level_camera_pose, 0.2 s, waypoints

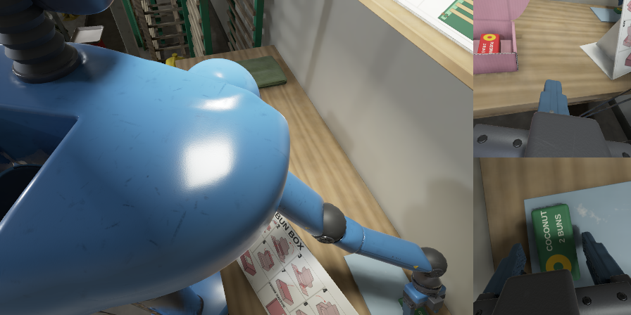R 561 924 79, 20 87 -44, -96 8 -28, 78. L -233 807 543, 91 41 -4, -4 0 -100, 0. Base. Camera 970, -1 81 59, 100 1 0
R640731270520587456404508472078 L442702386591541496496500400000 B500500500

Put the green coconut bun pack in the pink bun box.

R640735270520587455404507472049
